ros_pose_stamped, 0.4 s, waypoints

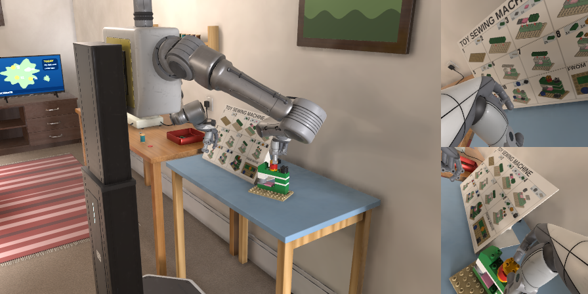R 517 -158 131, -7 7 -100, 74 68 0, 12, tips 16 30 122, 18 70 123, 7 48 71, -11 46 63. L 412 158 113, 0 0 -100, -87 -50 0, 29, tips 15 -19 122, 17 -81 123, 7 -47 80, -11 -44 71. Base. Camera -512 -1299 687, 53 79 -31, 83 -56 -1
right_pose: {position: {x: 0.5173, y: -0.1582, z: 0.1309}, orientation: {x: -0.402, y: -0.914, z: -0.020, w: 0.045}}
right_gripper: {position: 0.0124}
right_thumb: {thumb_x: 0.0164, thumb_y: 0.0304, thumb_z: 0.1219}
right_index: {index_x: 0.0179, index_y: 0.0698, index_z: 0.1231}
right_middle: {middle_x: 0.0071, middle_y: 0.0482, middle_z: 0.0709}
right_ring: {ring_x: -0.0107, ring_y: 0.0457, ring_z: 0.0633}
left_pose: {position: {x: 0.4116, y: 0.1583, z: 0.1126}, orientation: {x: 0.866, y: -0.500, z: 0.001, w: 0.001}}
left_gripper: {position: 0.0286}
left_thumb: {thumb_x: 0.0146, thumb_y: -0.0194, thumb_z: 0.1219}
left_index: {index_x: 0.0170, index_y: -0.0810, index_z: 0.1233}
left_middle: {middle_x: 0.0070, middle_y: -0.0474, middle_z: 0.0800}
left_ring: {ring_x: -0.0107, ring_y: -0.0435, ring_z: 0.0713}
base: {forward: 0.0000, left: 0.0000, turn_left: 0.000}

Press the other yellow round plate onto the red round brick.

right_pose: {position: {x: 0.5164, y: -0.1584, z: 0.1246}, orientation: {x: -0.405, y: -0.913, z: -0.020, w: 0.043}}
right_gripper: {position: 0.0000}
right_thumb: {thumb_x: 0.0174, thumb_y: 0.0539, thumb_z: 0.1139}
right_index: {index_x: 0.0224, index_y: 0.0473, index_z: 0.1111}
right_middle: {middle_x: 0.0071, middle_y: 0.0483, middle_z: 0.0684}
right_ring: {ring_x: -0.0107, ring_y: 0.0467, ring_z: 0.0611}
left_pose: {position: {x: 0.4113, y: 0.1591, z: 0.1126}, orientation: {x: 0.866, y: -0.500, z: 0.001, w: 0.001}}
left_gripper: {position: 0.0282}
left_thumb: {thumb_x: 0.0147, thumb_y: -0.0193, thumb_z: 0.1220}
left_index: {index_x: 0.0171, index_y: -0.0815, index_z: 0.1234}
left_middle: {middle_x: 0.0070, middle_y: -0.0474, middle_z: 0.0801}
left_ring: {ring_x: -0.0107, ring_y: -0.0435, ring_z: 0.0705}
base: {forward: -0.0004, left: 0.0000, turn_left: 0.000}
